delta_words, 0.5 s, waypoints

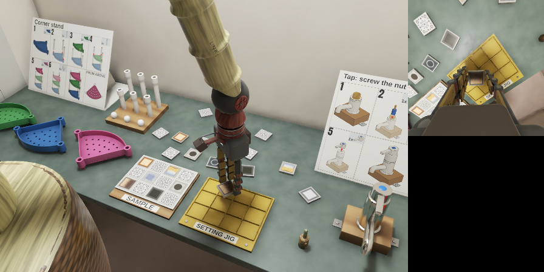R 34 698 638, 0 100 0, 42 0 -91, 43. Camera 773, -4 64 77, 100 6 0

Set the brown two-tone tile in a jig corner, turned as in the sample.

R left 70 down 14 near 30 cw 40 close 4
